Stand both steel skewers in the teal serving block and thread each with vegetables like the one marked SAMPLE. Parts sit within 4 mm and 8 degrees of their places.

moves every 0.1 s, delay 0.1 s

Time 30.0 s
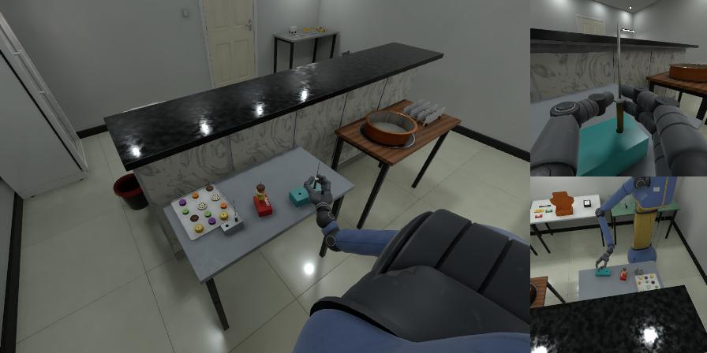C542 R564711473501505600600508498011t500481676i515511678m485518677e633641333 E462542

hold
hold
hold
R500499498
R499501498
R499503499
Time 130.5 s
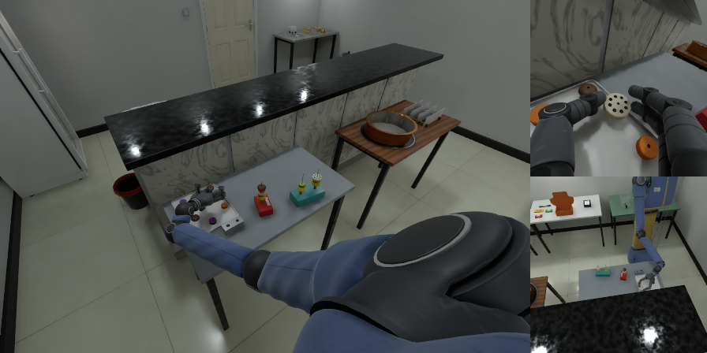C542 R435723470529541586595480477038t500468676i515525677m485532678e501672335 E462542

R543471515498500500500
R545472514e539503511
R545472514499500500500e539501512
R544472514e538500512
R544471515499500499500e536498511
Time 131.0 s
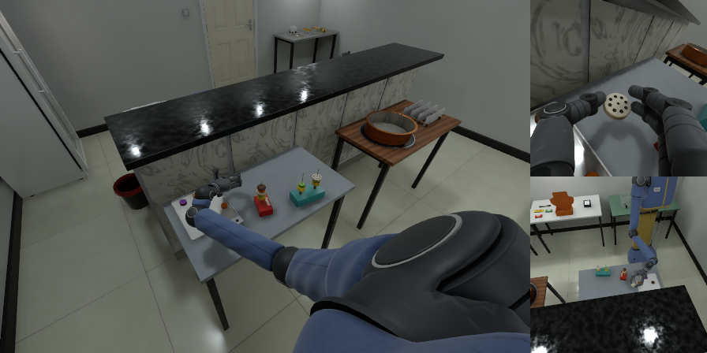C542 R461707479529545585595479479038t500468676i515525677m485532678e528675341 E462542

R545472515499500499500e535497510
R545472514499500500500e536496509
R546473512499500500500e536496508
R547475508499500500500e538496505
R549477505499500500500e540497502
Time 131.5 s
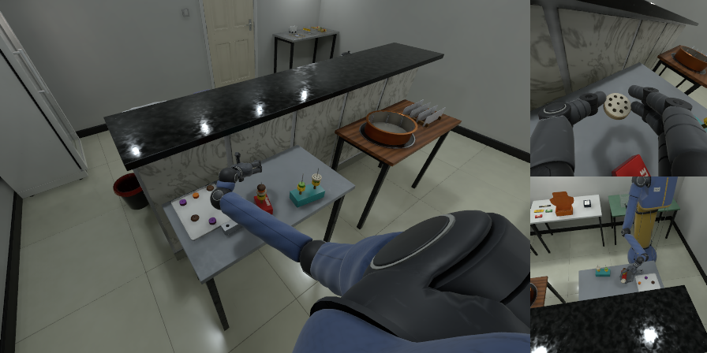C542 R484694486529547584595478479038t500468676i515525677m485532678e545674344 E462542

R552481501499500500500e542498498
R552484497499500500500e543498493
R552486494499500500500e543498489
R552488492499500499500e542499486
R552489491498500499500e541500483
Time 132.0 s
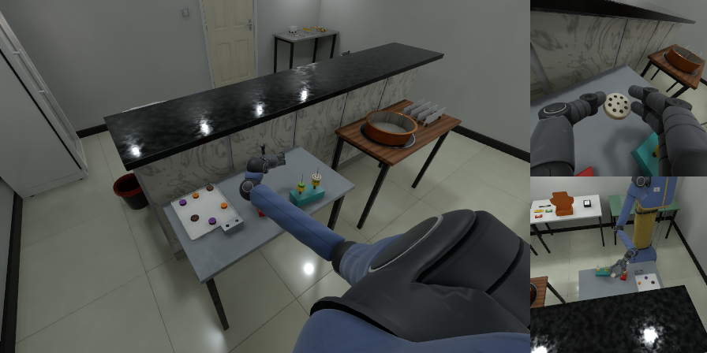C542 R512686487528549582596478480038t500468676i515525677m485532678e569673342 E462542

R552489491e538501479
R552489492499500500500e534502476
R550490492499500500500e529503473
R544490492499500500500e521505474
R536492492e513506478
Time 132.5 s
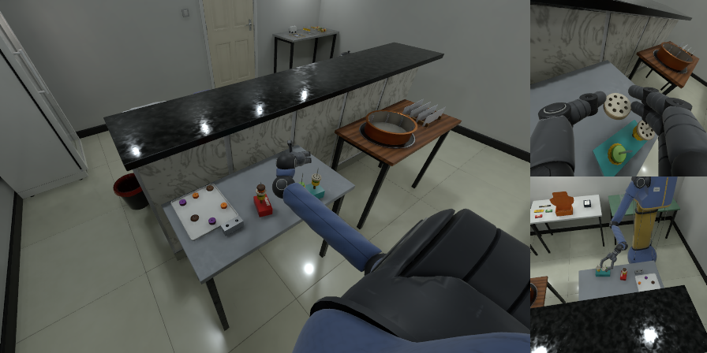C542 R541681483528552581596477482038t500468676i515525677m485532678e590673330 E462542

R525494494
R516496496
R509497498
R504497498
hold
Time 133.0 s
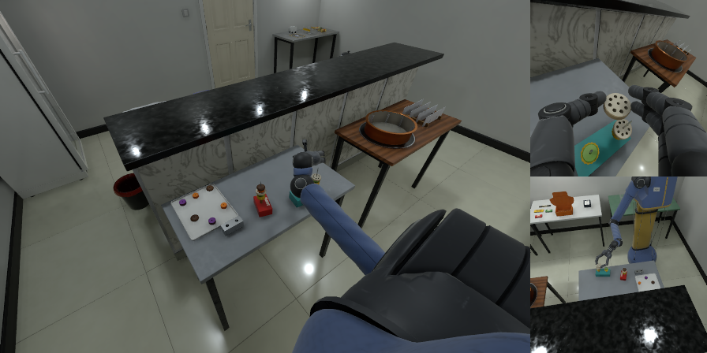C542 R554679481528553580596477482038t500468676i515525677m485532678e595675322 E462542

hold
R500498499
R500498499499500500500
hold
hold
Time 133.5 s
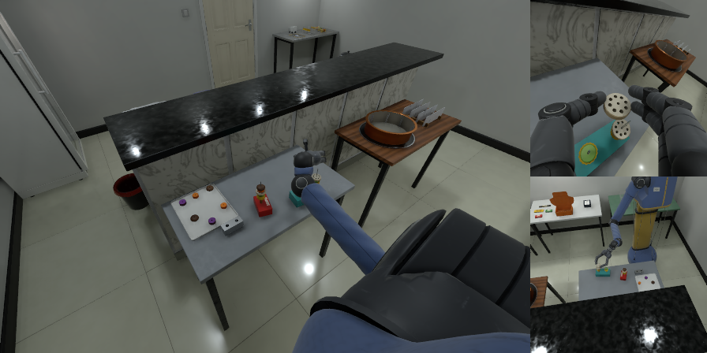C542 R554679481528553580596477482038t500468676i515525677m485532678e595675322 E462542

hold
R495499491502500500500
R489501483504500499500
R482504475506500499500e510498493
R478506469507500499500e507500491
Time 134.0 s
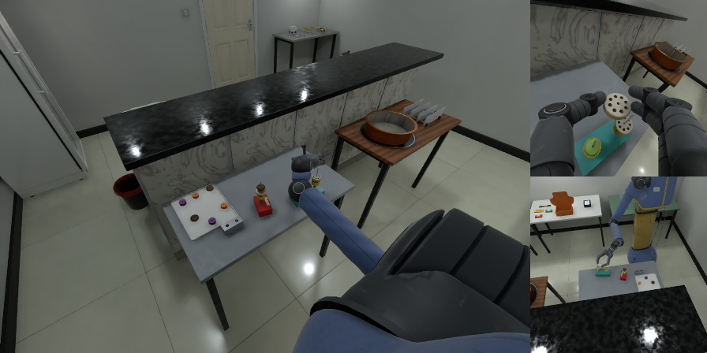C542 R551679477528550582595477481038t500468676i515525677m485532678e597674321 E462542

R480507472507501499500e500504490
R485507480505501500500e496506492
R491507488
R496506494501500500500
R499504498
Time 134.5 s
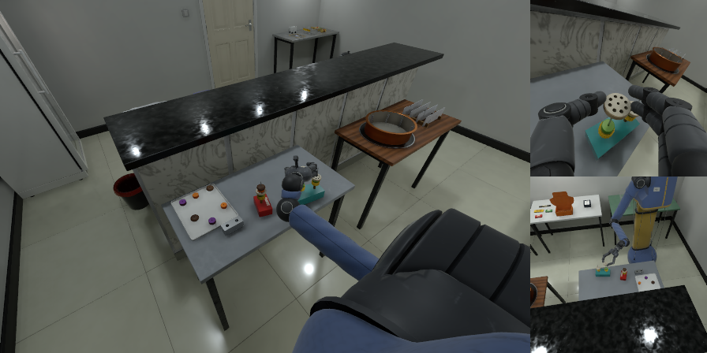C542 R543684466529542586595479479038t500468676i515525677m485532678e598676316 E462542

R500502498
R500500498
hold
R500498499
hold
hold
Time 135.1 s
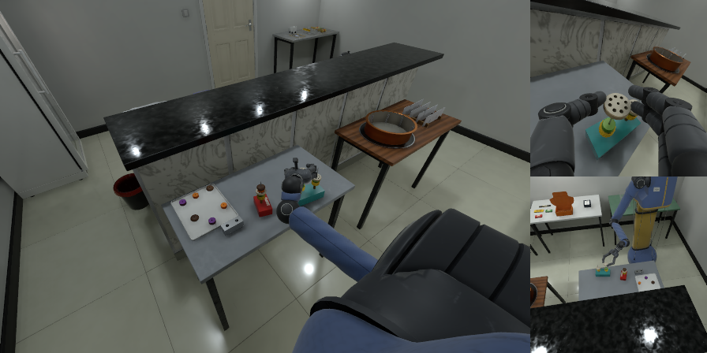C542 R543686466529542586595479479038t500468676i515525677m485532678e598676315 E462542

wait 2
R500499498
R500500498
R500500498m500492498
R500500498
R499501498
hold
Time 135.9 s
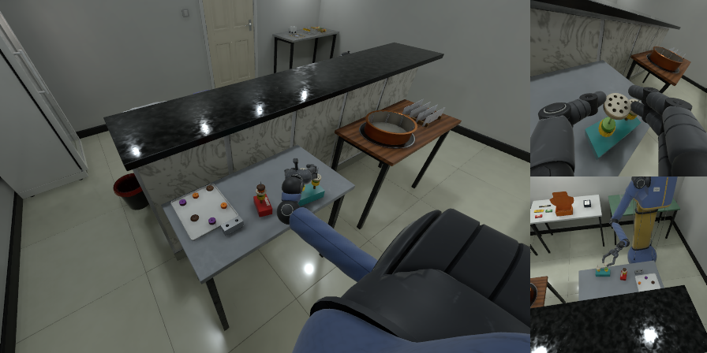C542 R543687466529542586595479479038t500468676i515525677m485532678e598677314 E462542

hold
hold
R500508498
R500519498e500502494
R499528498e500502493
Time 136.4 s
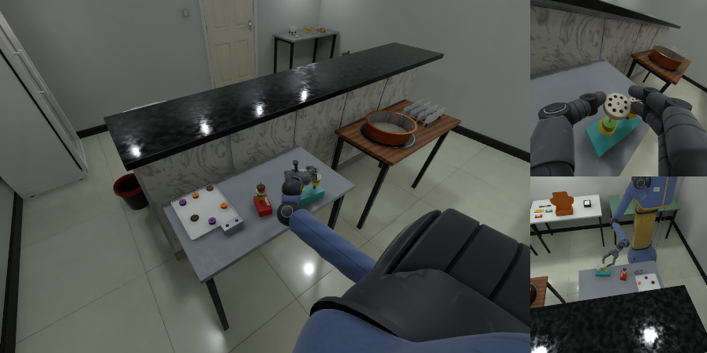C542 R543692466529542586595478479038t500468676i515525677m485532678e598677313 E462542

R500531499e498503492
R500525499e497504493
R499515498e498502496
R499506498
R500500498
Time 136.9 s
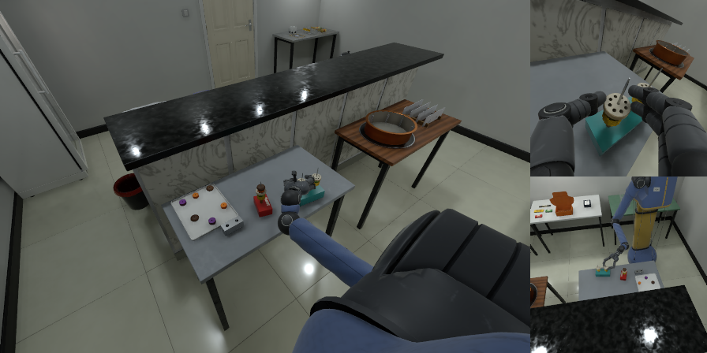C542 R543704466529542586595478479038t500468676i515525677m485532678e596679310 E462542

hold
hold
Rt500503500m500494499
R500499499t500501500m500498500
Rt500499500i500501500m500501500
R499497497t500498500i500503500m500502500
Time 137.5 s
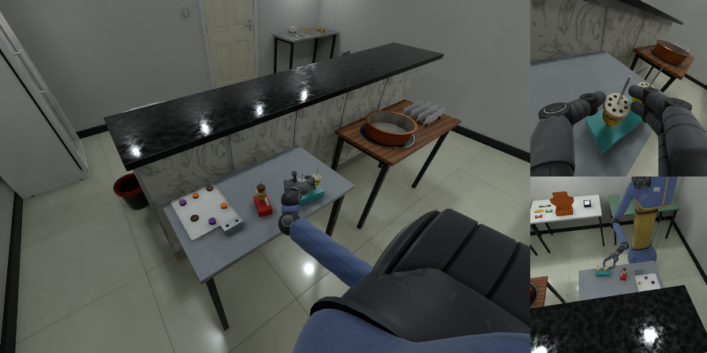C542 R543704466529542586595479479039t500467676i515525677m485532679e597679310 E462542

R498495490t500497500i500504500m500503500
R496493481t500496500i500505500m500504500
R493491470t500496500i500510501m500505500
R487491463500499499500t500497500e503503485
R475496465500497499500t500498500m500502499e499504488
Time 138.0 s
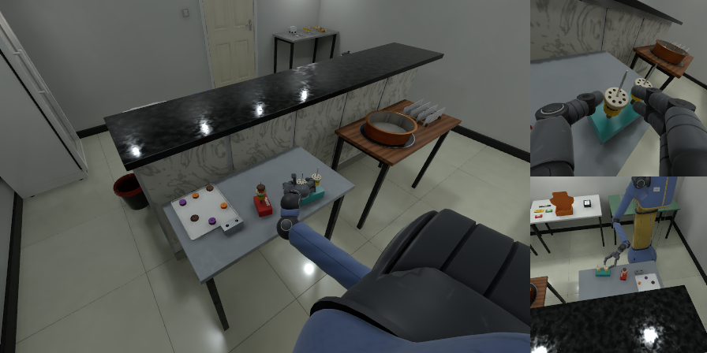C542 R542702458528543586595479479049t500463676i515531677m485537679e597680305 E462542

R464500471501495499500i500503500e492507490
R457503474500493499500e487508491
R454505474500493499500e487508490
R453505473500493500500e487507490
R454504472500492500500e488507490
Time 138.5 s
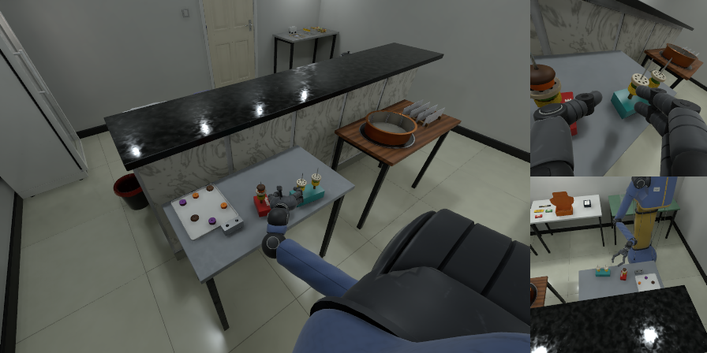C542 R522703442520542589597477489055t500461676i515538678m485539678e593684299 E462542

R454504473500492500500e488507491
R454505474500492500500e487506492
R452505479500492499500e485505496
R450506486499491499500e484505502
R449506497498491500500e483503509
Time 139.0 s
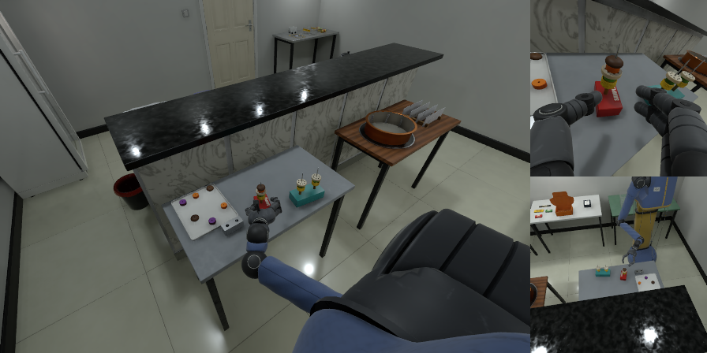C542 R495706429507542590597476504055t500461676i515538678m485539678e583688295 E462542

R450507507498491500500e483501516
R452507516498491500500e483500522
R455508522498491500500e483499525
R456507526498492500500e482497526
R456507527497492500500e480496526
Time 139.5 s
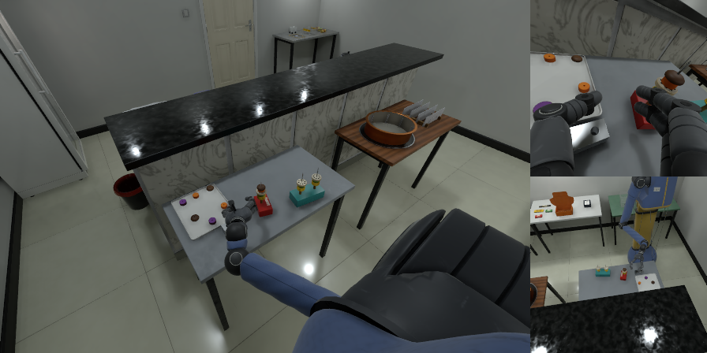C542 R468711434493545589595476520055t500461676i515538678m485539678e571689303 E462542

R456507527496491500500e479496525
R456506527497491500500e477496523
R457506527497491500500e474495523
R457507527496491500500e471494523
R456507527495491499500e468494523
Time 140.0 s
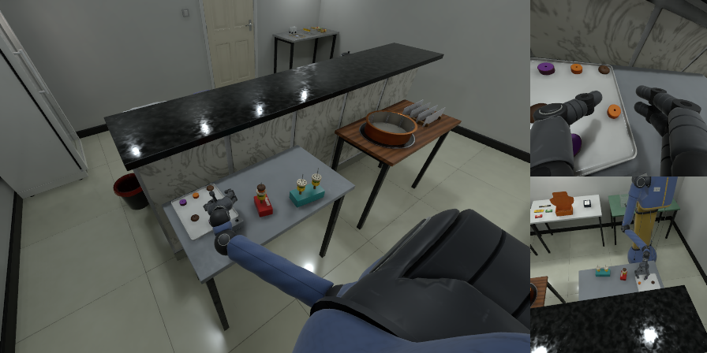C542 R442716449481549585591476535055t500461676i515538678m485539678e556688316 E462542

R456507527496491499500e465492523
R457506528496492499500e463490523
R457506527496492499500e461489523
R460506524496492499500e463488522
R466505521496493499500e467487520
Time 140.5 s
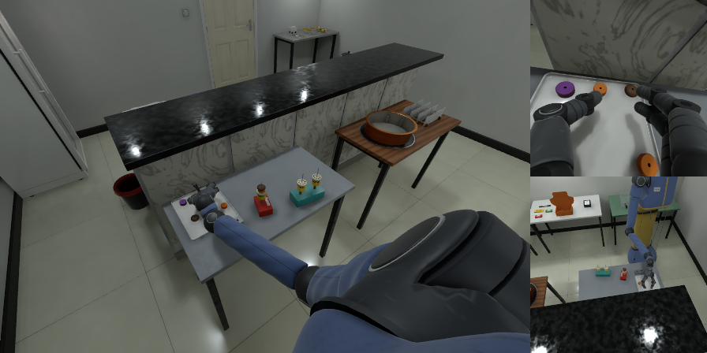C542 R415721465469556576583476551055t500461676i515538678m485539678e532681331 E462542

R476502516497495500500e475489516
R486500509e484492511
R494499503
R499499500500499500500
R501499499
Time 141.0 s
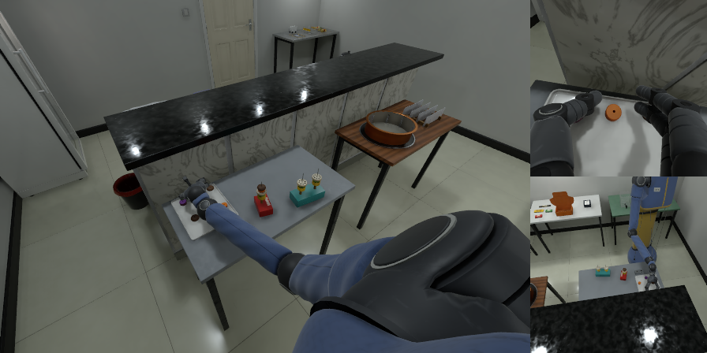C542 R405723471465559573579478556055t500461676i515538678m485539678e525678335 E462542

hold
hold
hold
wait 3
R501498499
hold
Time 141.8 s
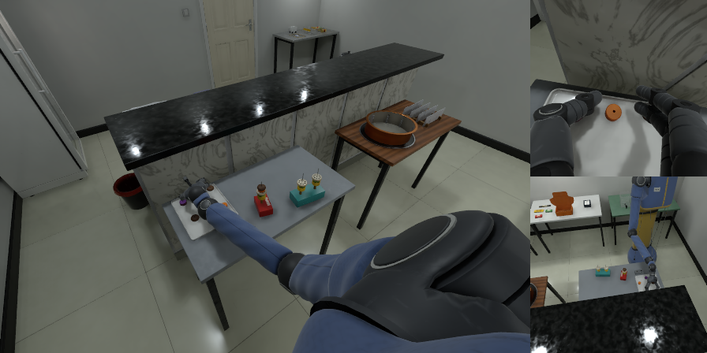C542 R405723471464559572579478557055t500461676i515538678m485539678e525678335 E462542

hold
hold
R500500498t500505500i500495500m500492500
R501502498m500490500
R501503497i500495500m500496500
R501503497t500505500i500495500m500496500
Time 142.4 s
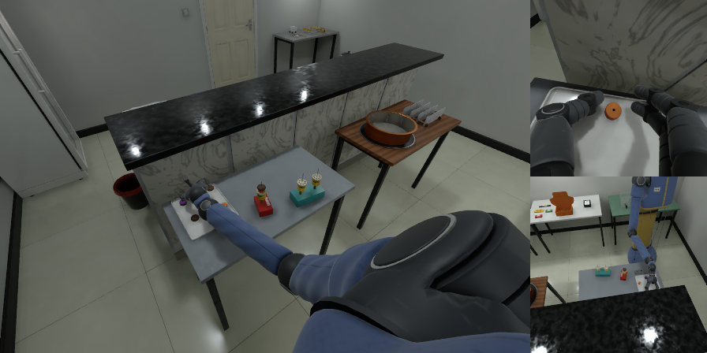C542 R406725471464559572579478557045t500465676i515534678m485531678e526678335 E462542

R501508498t500501500i500499500m500500501
R500512499t500503500i500498500m500497500
R500513499i500498500m500498500
R500510499
R500504498
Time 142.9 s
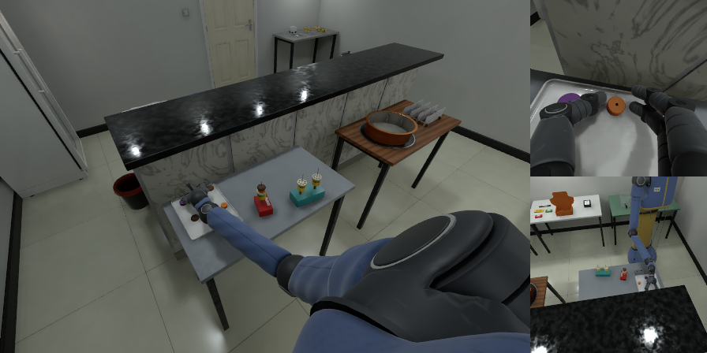C542 R406731471464559572579478557038t500469676i515530678m485529678e524679334 E462542

Rt500502500i500498500m500498500
Rt500501500i500499500m500501500
Rm500501500
R500499499t500499500m500501500
hold
R500498499
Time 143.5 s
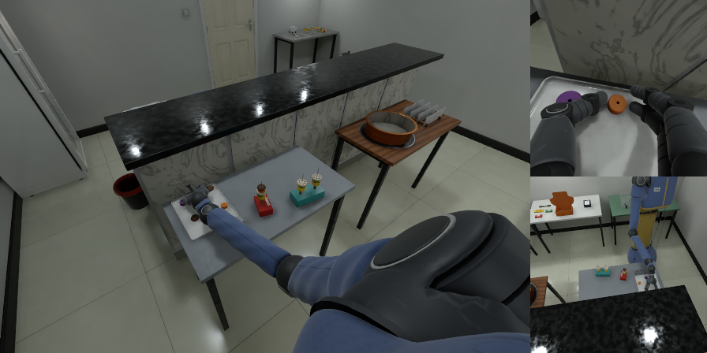C542 R406732471464559572579478557037t500469676i515529678m485529678e524679334 E462542

hold
Rt500502501m500498501
Rt500505499m500495499
Rt500507498
Rt500507498m500495499
Rt500506498m500495498
Rt500506498m500495499
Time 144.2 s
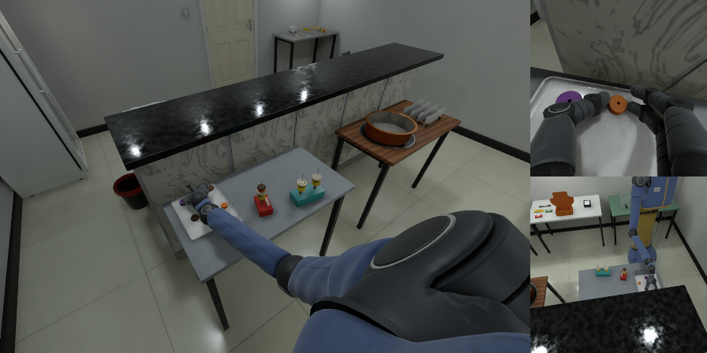C542 R406732471464559572579478557029t500475675i515529678m485525678e524679334 E462542

Rt500506498
hold
hold
Rt500504499m500494498
hold
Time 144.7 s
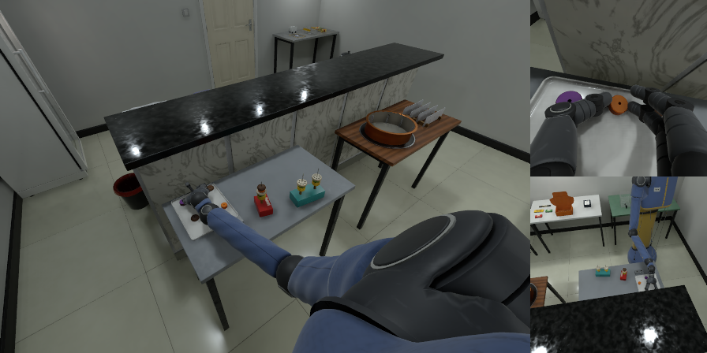C542 R406732471464559572579478557027t500478674i515529678m485526678e524679334 E462542

hold
R500490499
R501481499
R509473500501500500500e511499505
R519470501
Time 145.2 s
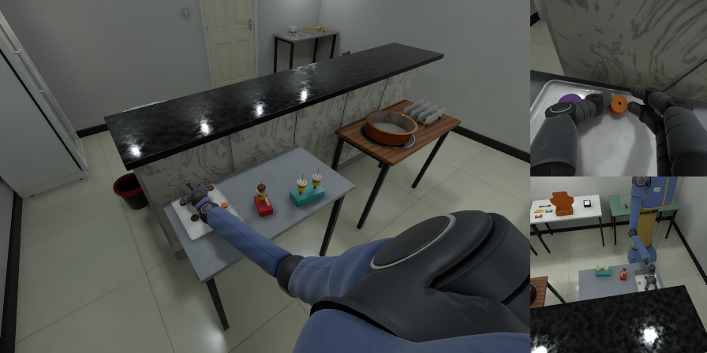C542 R406728471464559572579478557027t500478675i515529678m485526678e525679334 E462542

R532472503501501500500
R542477504501502500500
R547480505502502501500e534504497
R548480505502502501500e536502497
R548479505502503501500e534501496
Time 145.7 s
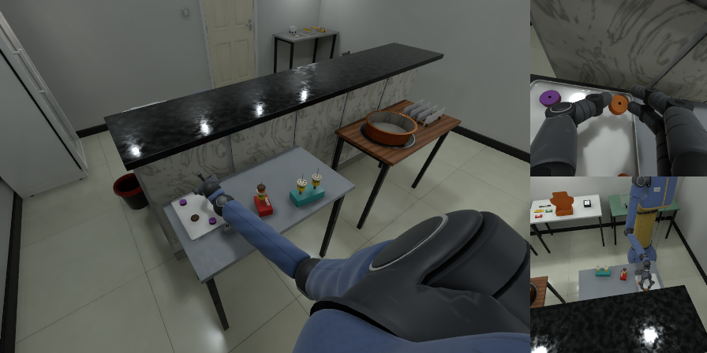C542 R425715473466558574580477555027t500478675i515529678m485526678e541681332 E462542

R547479505502503500500e532501495
R547480505502502500500e531501494
R548479505502502500500e531500494
R549480505502502500500e530499494
R548480505501502500500e529498494
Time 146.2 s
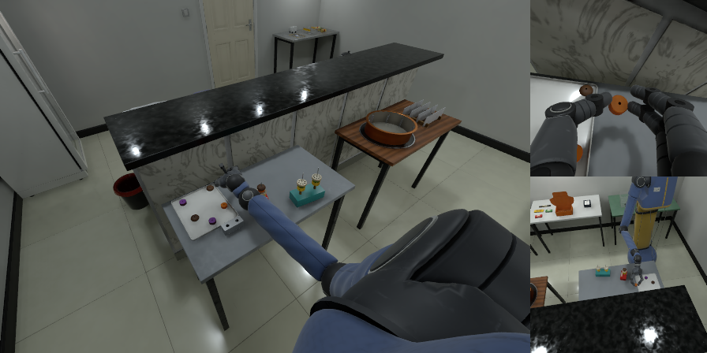C542 R452704476469555578583476550027t500478675i515529678m485526678e560682329 E462542

R548480504501503500500e528497494
R548479505501503500500e526497494
R548481505501502500500e525497494
R549482505501502500500e525496495
R549484505500503500500e523495495
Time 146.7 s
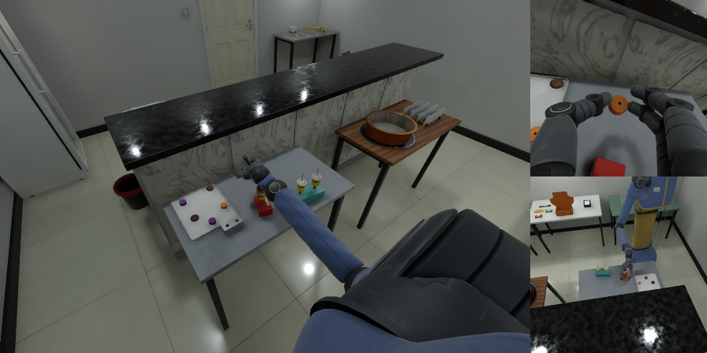C542 R479694480472553580585475546027t500478675i515529678m485526678e576680325 E462542

R550485505500503499500e522495495
R550487505e521495495
R550489505500502499500e521495495
R551488505499503499500e520494497
R551489505499503499500e519493498
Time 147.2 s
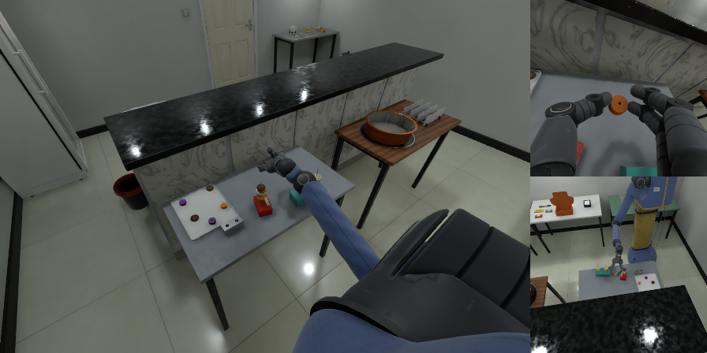C542 R507688484476554581587475543027t500478675i515529678m485526678e589678321 E462542

R550489505499502498500e519492499
R550490505499502498500e518492500
R550488505499502499500e517492501
R550489505498502499500e517491502
R551489505498503498500e517490504
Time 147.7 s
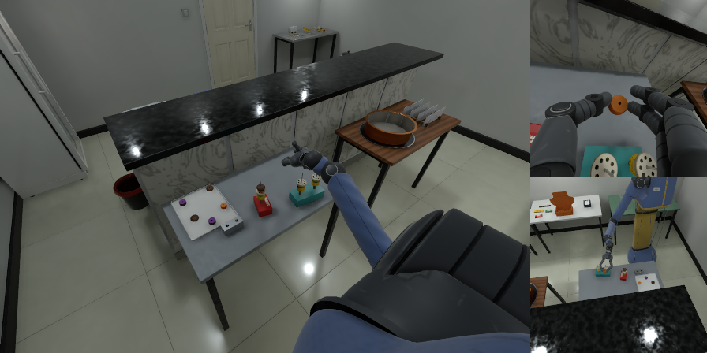C542 R538682487481556580588474540027t500478675i515529678m485526678e601673319 E462542

R550489505e517489504
R543490504499502499500e515490503
R535491503499502499500e512491504
R524493502e508494504
R514495500e505496503
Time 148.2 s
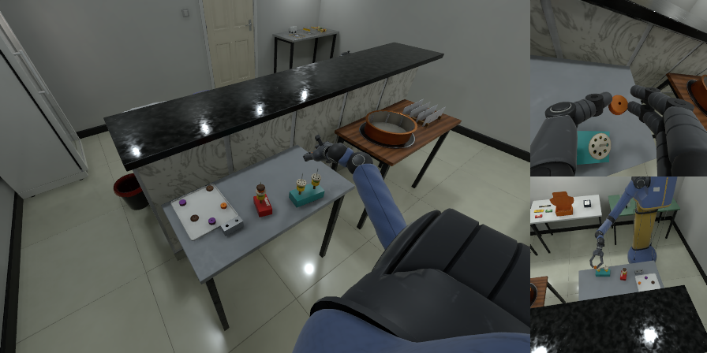C542 R561679490485558580589473537027t500478675i515529678m485526678e608669319 E462542

R508496499500501499500
R504497499
R502498499500501500500
hold
hold
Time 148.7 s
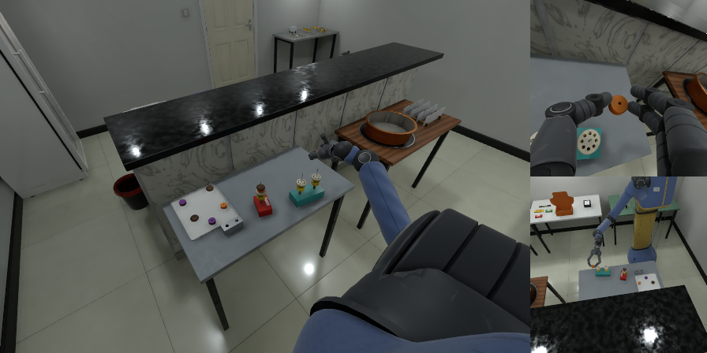C542 R566678491486559580589472536027t500478675i515529678m485526678e610668320 E462542

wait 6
R499498498
hold
hold
hold
R498499491
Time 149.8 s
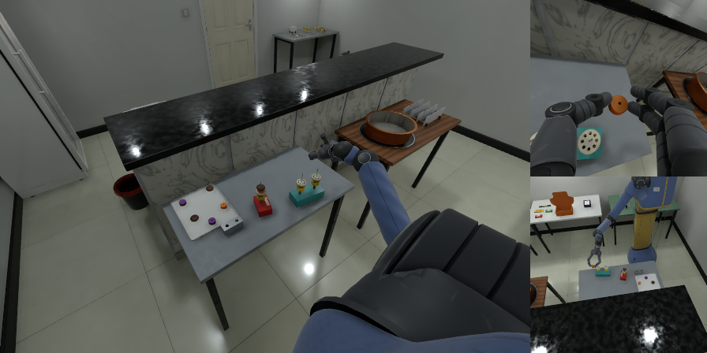C542 R566678491486559580589472536027t500478675i515529678m485526678e609668320 E462542

R496501483
R495504474
R494506468499500500500
R495506472e504505480
R496506481
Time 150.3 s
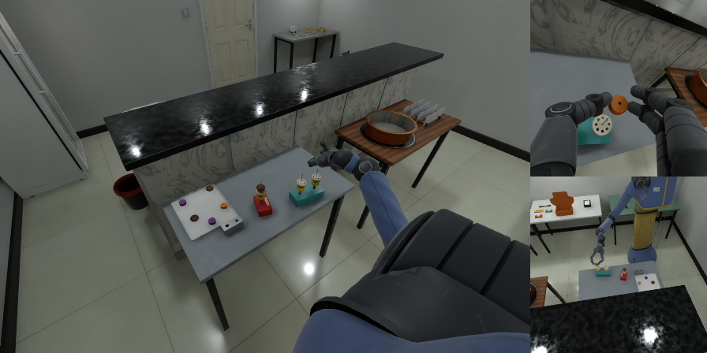C542 R563681479486559579589473536027t500478675i515529678m485526678e610672311 E462542

R498507490
R499506496
R500504498
R500502498
hold
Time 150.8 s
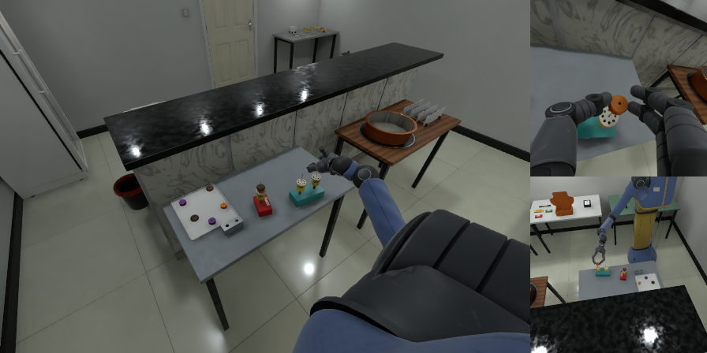C542 R563685476486559579589473536027t500478675i515529678m485526678e610673305 E462542

hold
hold
R500499498
R500500498
R500501498
R500501498
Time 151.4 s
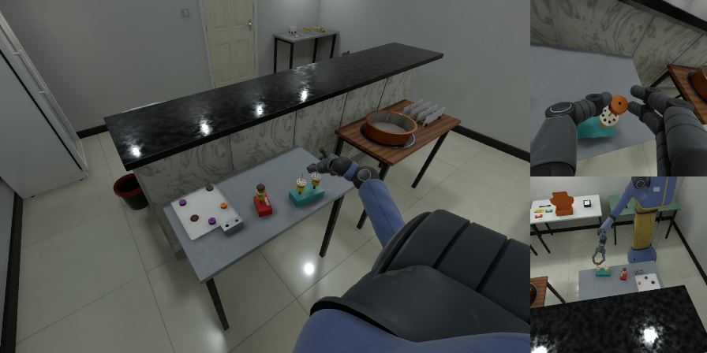C542 R563685475486559579589473536027t500478675i515529678m485526678e610673305 E462542

R500501499
R500501499
hold
R499499498
hold
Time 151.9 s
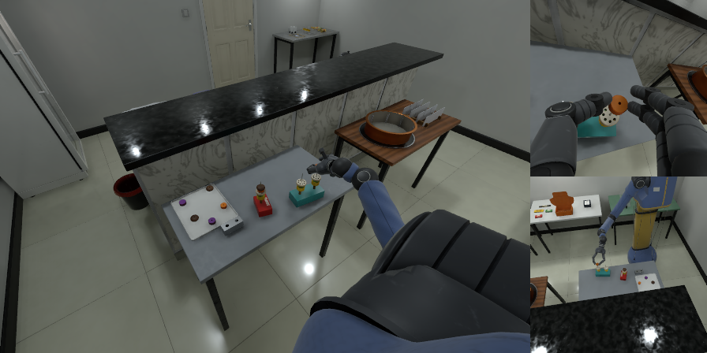C542 R563687476486559579589473536027t500478675i515529678m485526678e610674305 E462542

hold
hold
R500506499
R500515499
R500522498e500502494
R500524498e500502494
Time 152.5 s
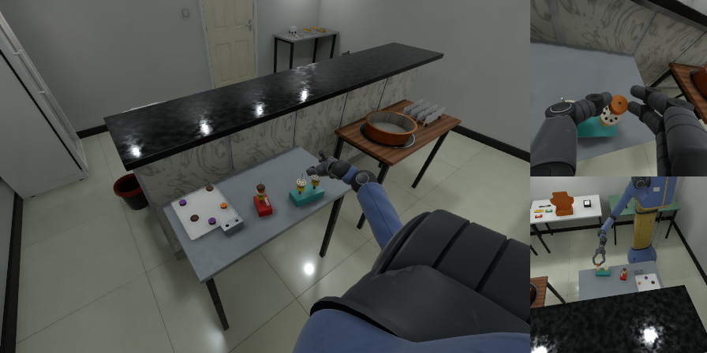C542 R562692476486560579589473536027t500478675i515529678m485526678e610674303 E462542

R501520499e498502496
R500512499e498501498
R500505498
hold
hold
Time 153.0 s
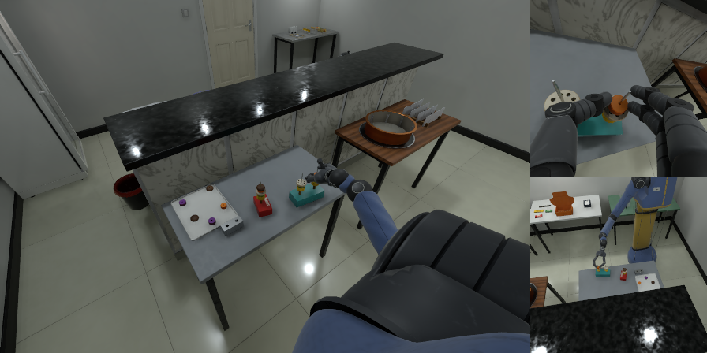C542 R563701475486559579589473536027t500478675i515529678m485526678e609675301 E462542

R499498499t500503499m500495499
R499499499t500501500m500498500
Rt500499500i500501500m500501500
R500497497t500498500i500503500m500502500
R503494491t500497500i500502500m500502500
R506492483i500499500
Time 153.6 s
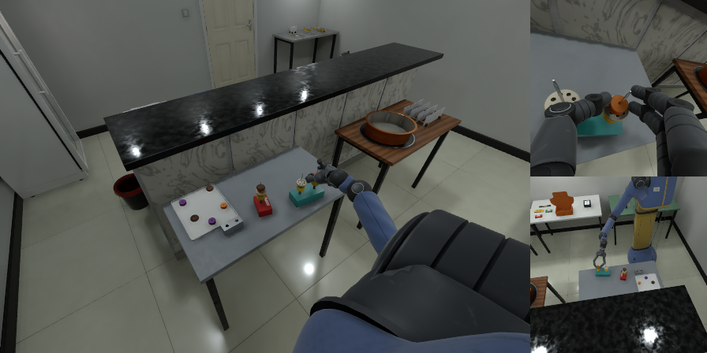C542 R562701475486559579589473536030t500477675i515530678m485528678e609675300 E462542

R506491473t500496501i500499500m500501500
R501491466500501500500t500496501m500501500e507502474
R486496465500503501500t500496501m500501500e498507472
R471502467501504501500t500497501e487512473
R462505467501505501500t500497501e482514472
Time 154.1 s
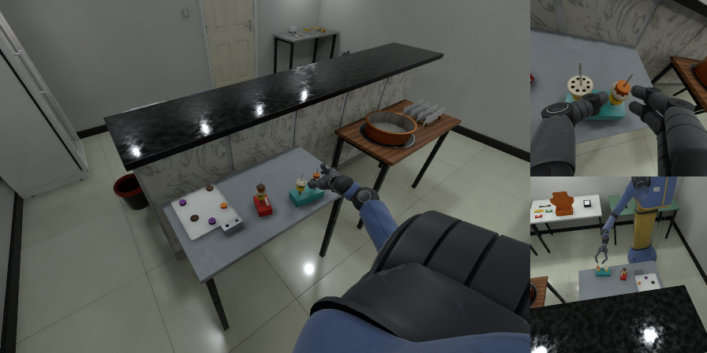C542 R562697461487559579590474534036t500471676i515530678m485529678e611677288 E462542

R459506465501506501500e481513471
R459506463502506501500e481511472
R459506463502506501500e482510474
R459506463501506501500e480509479
R459506463501506501500e477510484
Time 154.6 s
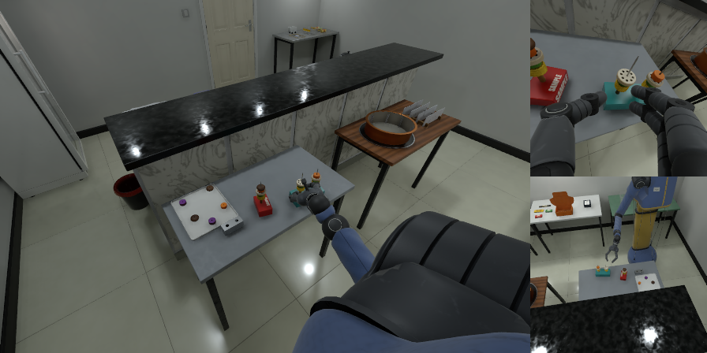C542 R540701442494558582594475524038t500469677i515530678m485529678e601684273 E462542

R458506465501506501500e471512488
R456507468501506500500e461515492
R452508476500507500500e447517499
R449510486499507500500e435518507
R448511500499507500500e430516517
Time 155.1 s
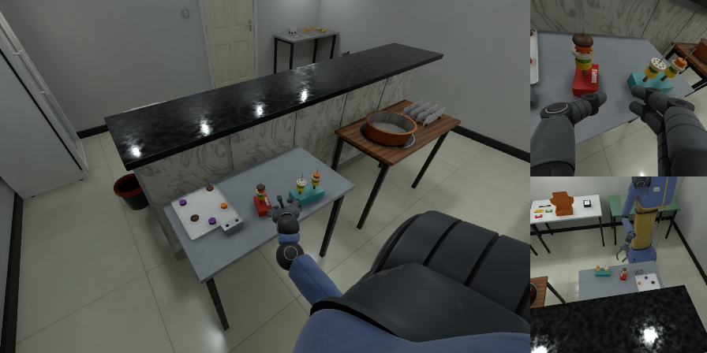C542 R516705425502557582596477514038t500469677i515530678m485530678e582691266 E462542

R449512512499507500500e430512525
R451511520498507500500e432506531
R452511523498507500500e436502533
R452511523498506500500e439498533
R453510523497506500500e440495532
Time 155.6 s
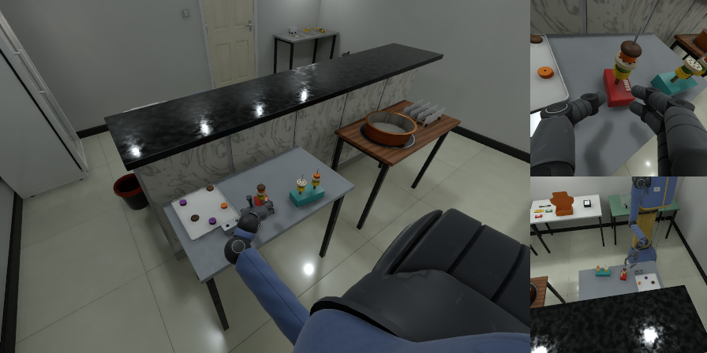C542 R489712431512559580597477502038t500469677i515530678m485530678e546696279 E462542

R453510523497506501500e442491533
R453510523497505501500e444488533
R453510523497505501500e445485533
R454510523497505501500e447481533
R457509521497505501500e452479531
